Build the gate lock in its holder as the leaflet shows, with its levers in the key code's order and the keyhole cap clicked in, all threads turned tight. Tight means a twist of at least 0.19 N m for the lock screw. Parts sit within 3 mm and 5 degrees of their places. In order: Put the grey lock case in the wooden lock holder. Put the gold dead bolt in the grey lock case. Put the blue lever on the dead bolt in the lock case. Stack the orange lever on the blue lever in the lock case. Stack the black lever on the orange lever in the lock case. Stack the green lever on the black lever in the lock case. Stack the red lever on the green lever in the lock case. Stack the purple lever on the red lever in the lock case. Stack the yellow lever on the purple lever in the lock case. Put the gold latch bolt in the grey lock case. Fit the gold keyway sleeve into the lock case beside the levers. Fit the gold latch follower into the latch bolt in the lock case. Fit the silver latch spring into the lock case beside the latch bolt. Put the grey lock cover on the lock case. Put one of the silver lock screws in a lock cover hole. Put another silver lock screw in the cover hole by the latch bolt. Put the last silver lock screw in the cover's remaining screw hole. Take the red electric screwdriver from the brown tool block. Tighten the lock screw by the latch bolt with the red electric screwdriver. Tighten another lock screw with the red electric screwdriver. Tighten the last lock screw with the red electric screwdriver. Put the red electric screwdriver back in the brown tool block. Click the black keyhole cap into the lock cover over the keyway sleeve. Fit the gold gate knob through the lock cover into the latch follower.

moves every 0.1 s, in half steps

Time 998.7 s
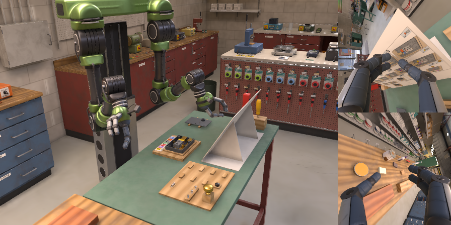C522 R452619503505538407463415463060t500461645i512538646m488538646e413643602 L565647627582558499444578472016t500517645i512484647m488484646e483643692

L414590438516524524500
L415590436513524525500
L416590435512526526500
L416588432512526526500
L417586430512526529500
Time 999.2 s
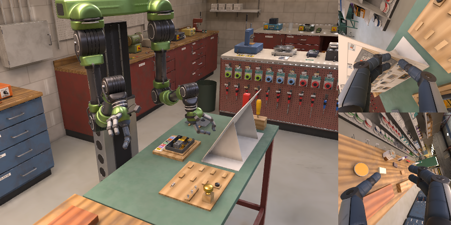C522 R452619503505538407463415463060t500461645i512538646m488538646e413643602 L546668612568572492427568493016t500517645i512484647m488484646e484644691

L417584427512528529500
L417582427512528532500
L416580423512530532500
L415576421514530533500
L417570419512530535500
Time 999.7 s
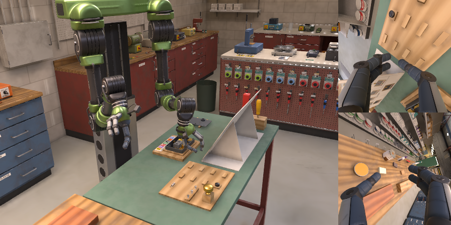C522 R452619503505538407463415463060t500461645i512538646m488538646e413643602 L529685596549586488415551514016t500517645i512484647m488484646e489644682

L417564419514530536500
L418556420514530539500
L420546422515528537500
L421536423517526539500
L424530426517526539500
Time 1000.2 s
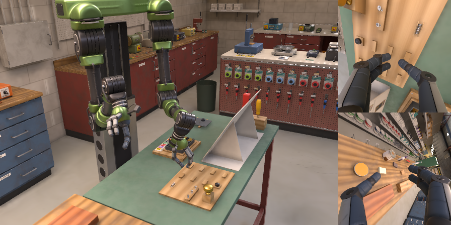C522 R452619503505538407463415463060t500461645i512538646m488538646e413643602 L512696579523597491410525536016t500517645i512484647m488484646e493641664

L424526426518526540500
L430524431518524537500
L443530447515518532500
L461536466510512522500
L479534484
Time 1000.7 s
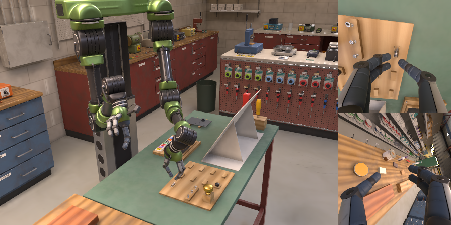C522 R452619502505538407463415463060t500461645i512538646m488538646e413643602 L500703567501600500413501550016t500517645i512484647m488484646e496633643

L491524495
L497516500
L500512503
L500508503
hold
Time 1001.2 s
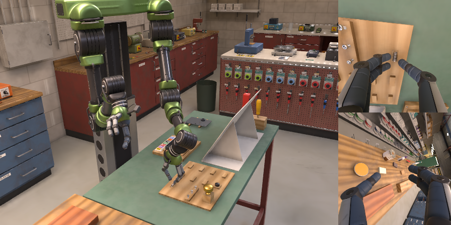C522 R452619503505538407463415463060t500461645i512538646m488538646e413643602 L499706567500600500413500550016t500517645i512484647m488484646e497631641

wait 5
L502498504
hold
hold
hold
L499512504
L498524506
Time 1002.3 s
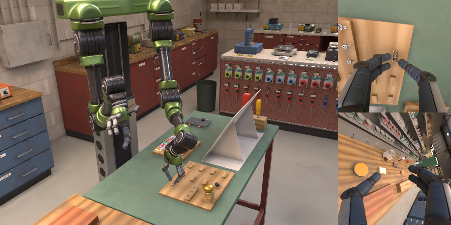C522 R452619503505538407463415463060t500461645i512538646m488538646e413643602 L499707567500600500413500550016t500517645i512484647m488484646e497632641

L498534506
L499534504
L500524503
hold
hold
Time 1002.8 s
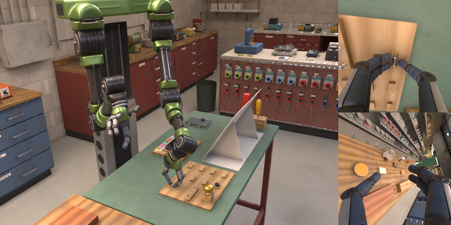C522 R452619503505538407463415463060t500461645i512538646m488538646e413643602 L499712567500600500413500550016t500517645i512484647m488484646e497631639

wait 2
Lt500495500i500505500m500505500
hold
Lt500495500i500506500m500505500
Lt500495500i500506500m500502500
Lt500498499i500502499m500502499
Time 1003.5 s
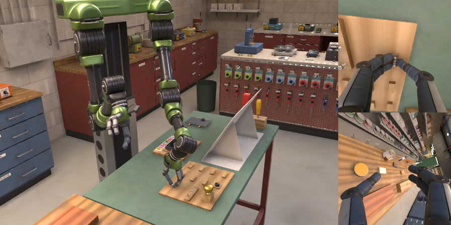C522 R452619503505538407463415463060t500461645i512538646m488538646e413643602 L499712567500600500413500550008t500513646i512488647m488488647e497631639

Lt500497499m500503499
hold
Li500502499
Lt500498499m500502499
hold
hold
hold
L500500503
L500498503
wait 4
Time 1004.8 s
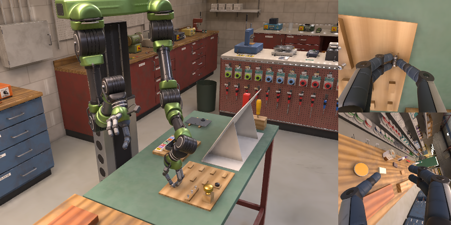C522 R452619503505538407463415463060t500461645i512538646m488538646e413643602 L499712567500600500413500550008t500513645i512488647m488488647e497631639

hold
L500496503
hold
L500494503
L500494503
L500490503
L499488504
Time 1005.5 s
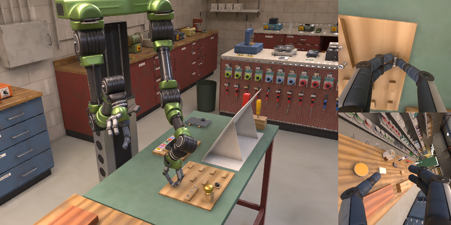C522 R452619503505538407463415463060t500461645i512538646m488538646e413643602 L499711567500600500413500550008t500513645i512488647m488488647e497631640

hold
hold
hold
hold
L499482507498500499500
L498468517497498497500
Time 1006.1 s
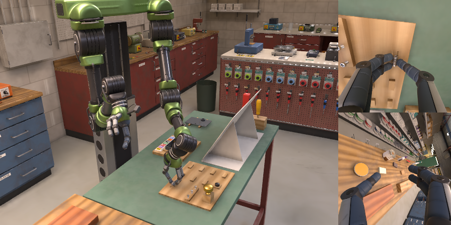C522 R452619503505538407463415463060t500461645i512538646m488538646e413643602 L499710567500600500413500550008t500513645i512488647m488488647e497632641

L496460547491494495500
L491458583485488492500
L489458616480484490500
L487456633475482489500
L489458640475484489500
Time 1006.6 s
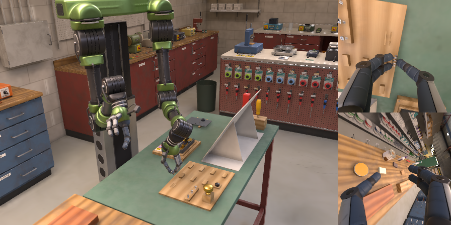C522 R452619503505538407463415463060t500461645i512538646m488538646e413643602 L497702583506599490410510543008t500513645i512488647m488488647e492641666

L492460642480484490500
L495462642484488491500
L499466640485490492500
L505470640489494491500
L512476641494498489500
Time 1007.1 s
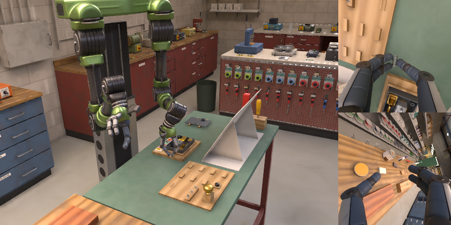C522 R452619503505538407463415463060t500461645i512538646m488538646e413643602 L497694611513597478408520533008t500513645i512488647m488488647e483643700

L522484639499506486500
L533494635505512483500
L545506625513516476500
L553518610517520472500
L545532579515516476500
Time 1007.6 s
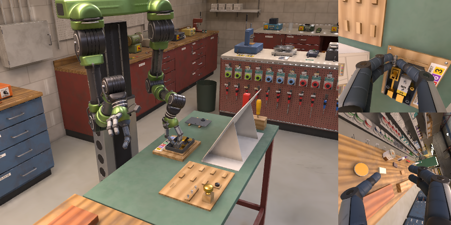C522 R452619503505537407463415464060t500461645i512538646m488538646e413643602 L504694637524595479414531541008t500513645i512488647m488488647e473636721

L530542550512512484500
L516538524
L506528511
L502518504
L500514503
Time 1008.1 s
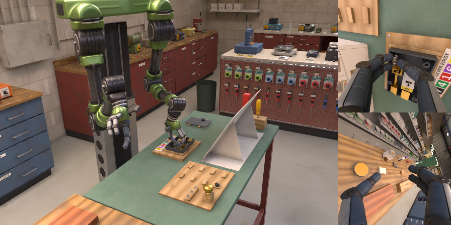C522 R452619503505538407463415463060t500461645i512538646m488538646e413643602 L508700643529594483419534547008t500513645i512488647m488488647e470635723

hold
hold
hold
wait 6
L498500499
hold
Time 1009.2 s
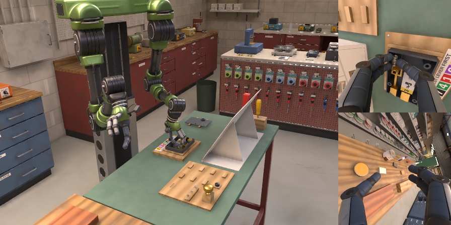C522 R452619503505538407463415463060t500461645i512538646m488538646e413643602 L509701643530594483419534547008t500513645i512488647m488488647e470635723

hold
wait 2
L500500506
L501502508
L501506508
L500510506
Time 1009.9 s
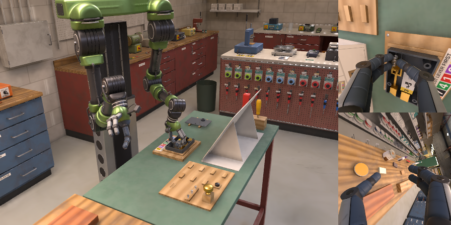C522 R452619503505538407463415463060t500461645i512538646m488538646e413643602 L509702644530594483419534547008t500513645i512488647m488488647e470634723

L499510502
hold
hold
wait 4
L498500499
L497500497
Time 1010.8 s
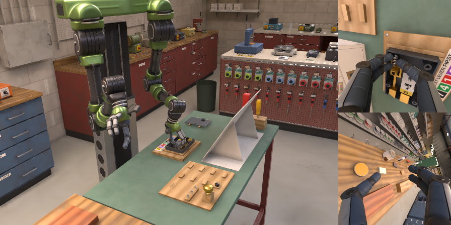C522 R452619503505538407463415463060t500461645i512538646m488538646e413643602 L509703644530594483419534547008t500513645i512488647m488488647e470635723

L497500497
L497500497
hold
hold
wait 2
Lt500499500i500501500m500501500
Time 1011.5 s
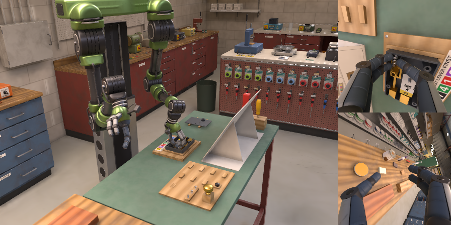C522 R452619503505538407463415463060t500461645i512538646m488538646e413643602 L508703643530594483419534547008t500513645i512488647m488488647e471635722

Lt500501500i500499500m500499500
Lt500502500i500498500m500498500
Lt500502500i500498500m500498500
Li500498500m500498500
L499496502t500501500
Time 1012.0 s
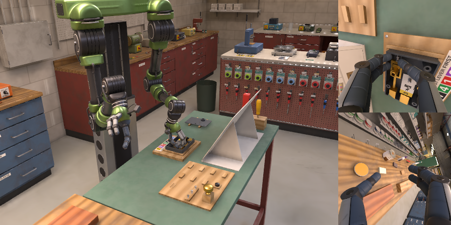C522 R452619503505538407463415463060t500461645i512538646m488538646e413643602 L508703643530594483419534547013t500515646i512485647m488486647e471635723

L499486502
L497474503
L488464508
L478458513
L473462516
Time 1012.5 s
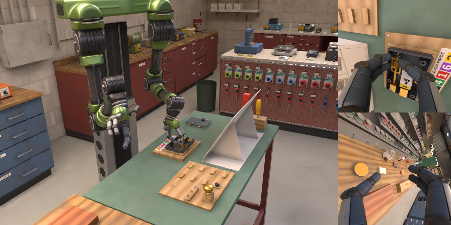C522 R452619503505538407463415463060t500461645i512538646m488538646e413643602 L506697644530594483419534547014t500516646i512485647m488485647e471634724

L474470517
L481482513
hold
hold
hold
hold
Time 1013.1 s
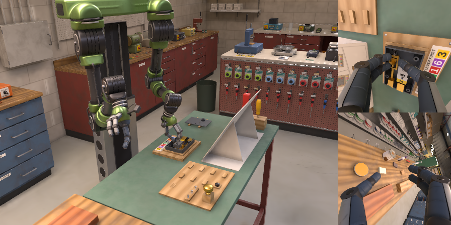C522 R452619503505538407463415463060t500461645i512538646m488538646e413643602 L504694646530594483419534547014t500516646i512485647m488485647e472632728

L516496503503510497500t500508500i500492500m500492500
L536492508504520493500t500517500i500484500m500484500
L557488508506532490500t500524500i500477500m500477500
L571486509508538485500t500527500i500473500m500473500
L579486510509544484500t500527500i500472500m500472500
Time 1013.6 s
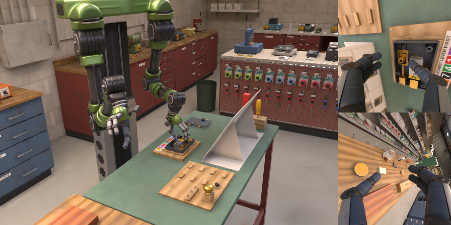C522 R452619503505538407463415463060t500461645i512538646m488538646e413643602 L513693647532593480430537562067t500543646i512459647m488459647e468633724

L584486513509546484500t500527499i500472499m500472499
L586484514510546482500t500523499i500476499m500476499
L584480513512546484500i500485499m500485499
L584478513513546485500t500507500
L584480513513546485500
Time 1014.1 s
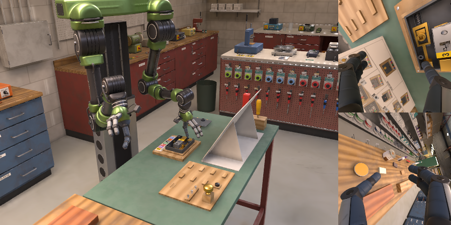C522 R452619503505538407463415463060t500461645i512538646m488538646e413643602 L530689649534591476458538583122t500570645i512432647m488432647e464636715

L586480514512546484500
L585480516512546484500
L585480521513546485500
L584478529516546488500
L582476537518546492500
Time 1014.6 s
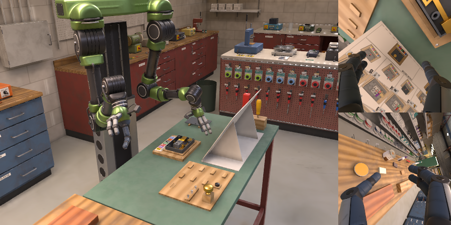C522 R452619503505538407463415463060t500461645i512538646m488538646e413643602 L548685653533590472491532594122t500570646i512431647m488431647e463638706

L580474546520546496500
L577474554521544500500
L574474565524542503500
L566474576526540507500
L557474590528538511500
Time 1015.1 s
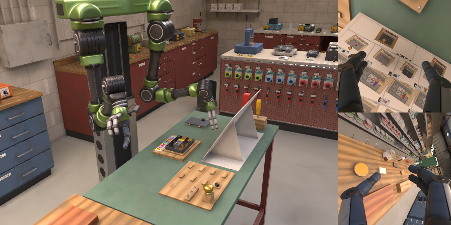C522 R452619503505538407463415463060t500461645i512538646m488538646e413643602 L562680665523595478520518596122t500570646i512431647m488431647e468641695

L544478605528534517500
L531480620530528521500
L513488631531522525500
L496496638530516526500
L482506639527512527500
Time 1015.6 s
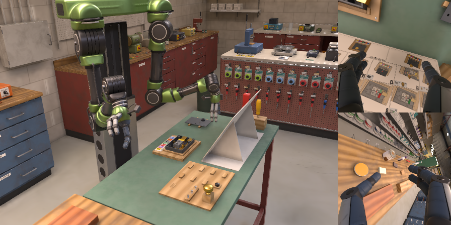C522 R452619503505538407463415463060t500461645i512538646m488538646e413643602 L566678690505600494535504593122t500570646i512431647m488431647e474643688

L471516637524508524500
L464524636520504520500
L455534633518502516500
L452542631514504512500
L450550627509506508500
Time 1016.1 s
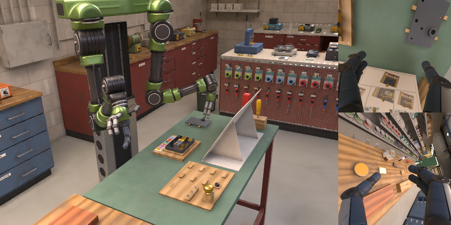C522 R452619503505538407463415463060t500461645i512538646m488538646e413643602 L558684718491599506539498592122t500570646i512431647m488431647e473643684

L450558624503508500500
L453564621498510496500
L452572618494514492500
L454574614492516488500
L457570603491514486500
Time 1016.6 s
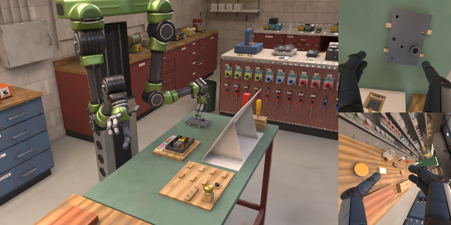C522 R452619503505538407463415463060t500461645i512538646m488538646e413643602 L549697742495600503547500588122t500570646i512431647m488431647e472642677

L465560589492512488500
L476546564495508490500
L484532539
L491522519498502496500
L495516509
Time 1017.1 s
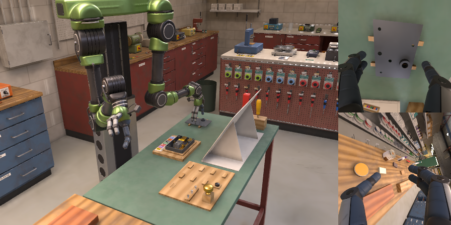C522 R452619503505538407463415463060t500461645i512538646m488538646e413643602 L545705752499600500551500586122t500570646i512431647m488431647e477643675

L497510503
hold
hold
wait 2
L500510500
L500522500
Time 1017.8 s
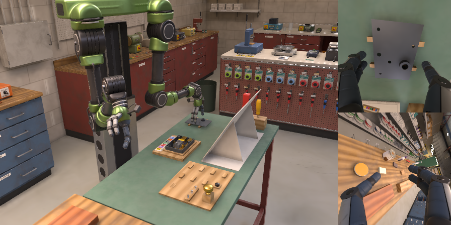C522 R452619503505538407463415463060t500461645i512538646m488538646e413643602 L545707752500600500551500586122t500570646i512431647m488431647e477643675

L500532500
L499536502
L497536500
L498532499
L498522499
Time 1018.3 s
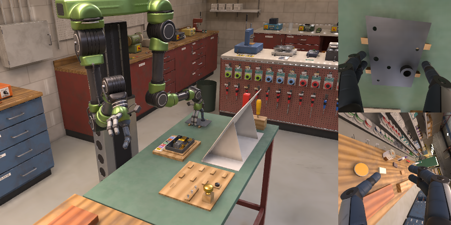C522 R452619503505538407463415463060t500461645i512538646m488538646e413643602 L545713752500600499551500586122t500570646i512431647m488431647e478643676

hold
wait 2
L499500502
hold
Lt500495500i500505500m500505500
hold
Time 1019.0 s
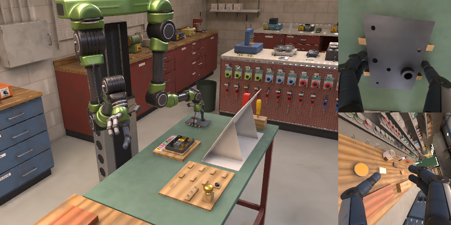C522 R452619503505538407463415463060t500461645i512538646m488538646e413643602 L545715752500600500551500586117t500568646i512434647m488434647e478643676

Li500505500m500505500
Lt500496500i500505500m500505500
Lt500496500i500505500m500505500
Lt500496500i500505500m500505500
Li500502500m500502500
Lt500491502i500507501m500507501
Lt500484502i500512502m500512502
Lt500482502i500514502m500514502
Lt500481501i500515501m500515501
Lm500516501
Li500516501
Lt500482502
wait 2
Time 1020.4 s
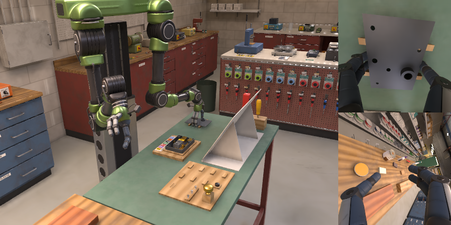C522 R452619503505538407463415463060t500461645i512538646m488538646e413643602 L545715752500600499551500586103t500561645i512441646m488441646e478643676

L499480502
L501462498
L512438489502502501500
L525422474502506504500
L541406459505510507500
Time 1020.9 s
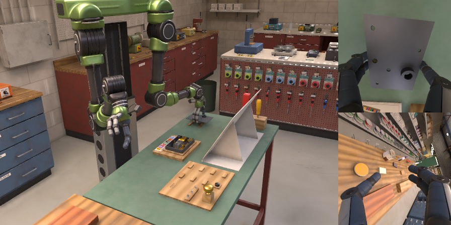C522 R453619503505537407463415464060t500461645i512538646m488538646e413643602 L548706750499600500552500585103t500561645i512441646m488441646e477643676

L555396447505512510500
L563392438505512510500
L566390433504512511500
L562390427504514511500
L554392420504516511500
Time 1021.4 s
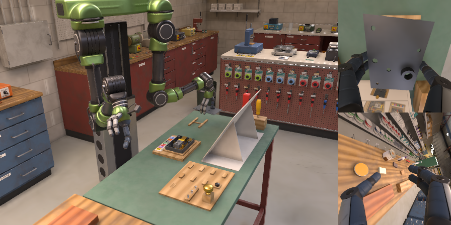C522 R453619503505537407463415464060t500461645i512538646m488538646e413643602 L559687738492600504559501581103t500561645i512441646m488441646e478643681

L541398408505520510500
L529404397505522510500
L510412386505526510500
L495420378503528508500
L480432374502530510500
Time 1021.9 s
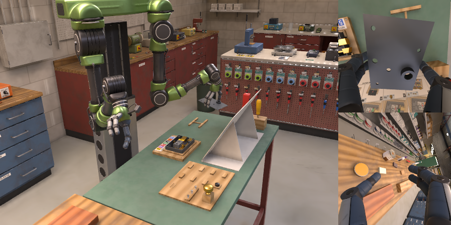C522 R453619503505538407463415464060t500461645i512538646m488538646e413643602 L565667715486598511573502569103t500561645i512441646m488441646e480643685

L467444370502532510500
L455456370501534508500
L445466372502536507500
L435478374499536507500
L427488377499536507500
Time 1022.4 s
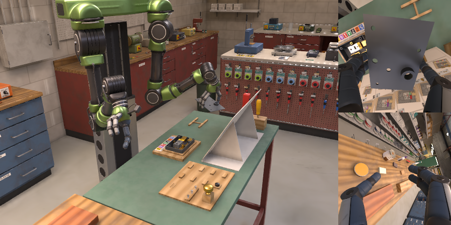C522 R453619503505538407463415464060t500461645i512538646m488538646e413643602 L555659689485597517587505549103t500561645i512441646m488441646e474643689

L418500381498538506500
L413510384496540505500
L409520391493544505500
L405532398493546505500
L403542410490548505500
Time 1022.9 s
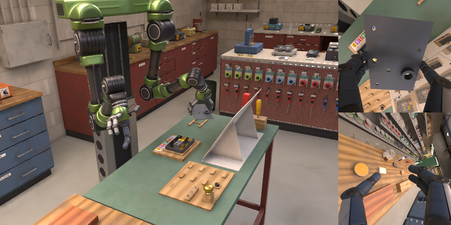C522 R452619503505538407463415463060t500461645i512538646m488538646e413643602 L538663666488597519597508522103t500561645i512441646m488441646e468640701

L404550421489548504500
L410558439487548502500
L415564455486548501500
L425572474484548500500
L433576492483548498500
